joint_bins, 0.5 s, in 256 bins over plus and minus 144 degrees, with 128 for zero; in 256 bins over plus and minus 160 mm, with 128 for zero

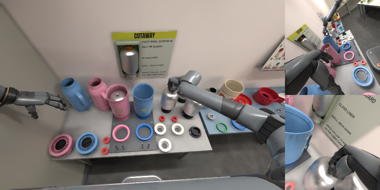R joints 33 52 -53 91 37 -44 36, 635 -225 247, 0 0 -100, 96 27 0, 6, tips 17 36 123, 25 59 125, 6 59 124, -13 40 63. L joints -11 58 18 112 94 -86 -56, 428 408 378, 0 0 -100, -40 92 0, 96, tips 17 13 122, 29 -106 123, 6 -107 124, -18 -107 121. Torso joints 802. Base. Camera 125 -4 869, 61 -3 -79, -5 -100 0

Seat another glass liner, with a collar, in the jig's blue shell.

130 135 130 137 135 124 125 0 128 128 128 128 128 128 128 128 128 128 128 126 128 128 128 128 128 128 128 254 128 128 128 128 128 128 128 128 128 128 128 128 128 128 128 128
